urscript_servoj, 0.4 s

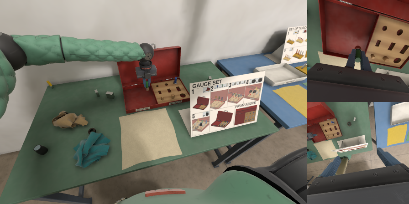R joints 164 67 -139 91 -66 111 -163, 625 -637 648, 0 0 -100, 0 -100 0, 110. L joints 93 14 -105 95 91 -76 81, 730 -134 133, 0 0 -100, 0 -100 0, 15. Torso joints 755. Base. Head -14 49. Camera 139 -26 661, 63 -16 -76, -25 -97 0
servoj([2.8658, 1.1727, -2.4335, 1.5934, -1.1558, 1.9355, -2.8464]) # right
rq_move(0) # right
servoj([1.6158, 0.2526, -1.8252, 1.6623, 1.5891, -1.3211, 1.4053]) # left
rq_move(219) # left
set_torso([0.755])
set_base([0.000, 0.000, 0.0000])
set_head([-0.2490, 0.8491])

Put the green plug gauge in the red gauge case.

servoj([2.8661, 1.1766, -2.4347, 1.6007, -1.1576, 1.9326, -2.8424]) # right
servoj([1.5886, 0.0870, -1.8093, 1.4261, 1.6158, -1.3307, 1.3357]) # left
rq_move(232) # left
set_torso([0.759])
set_base([0.000, 0.000, 0.0002])
